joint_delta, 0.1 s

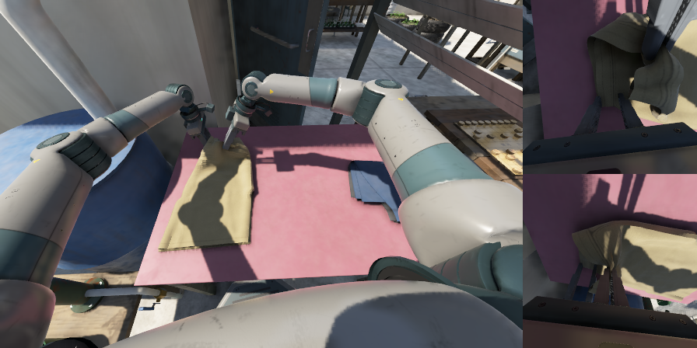R joints 84 26 -88 89 -85 63 -23, 665 12 96, 5 47 -88, -99 10 0, 5. L joints 77 18 -80 62 86 -82 -54, 746 82 16, -2 -21 -98, -99 10 0, 40. Torso joints 658. Base. Head -12 52. Camera 130 -16 576, 60 -13 -79, -21 -98 0

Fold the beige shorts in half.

R500500500500500500500495 L498505499513498500509497 B500500500
